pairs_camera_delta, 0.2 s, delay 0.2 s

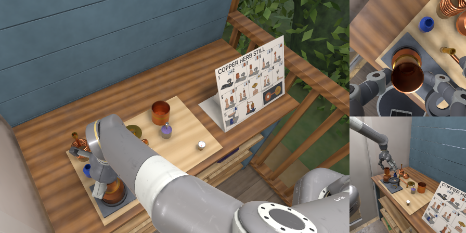R -210 188 783, -23 52 82, 24 -79 56, 48, tips 0 -37 176, 30 94 177, 0 34 178, -30 99 175. Base. Camera 940, 7 -58 -81

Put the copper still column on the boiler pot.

position x=+1 y=+2 z=+1 rotation rx=+0.0 ry=+0.0 rz=-0.1 grip=-12 thumb thumb_x=+0 thumb_y=-1 thumb_z=+0 index index_x=+0 index_y=+0 index_z=+0 middle middle_x=+0 middle_y=+0 middle_z=+0 ring ring_x=+0 ring_y=+0 ring_z=+0 | base forward=+0 left=+0 turn_left=+0.0
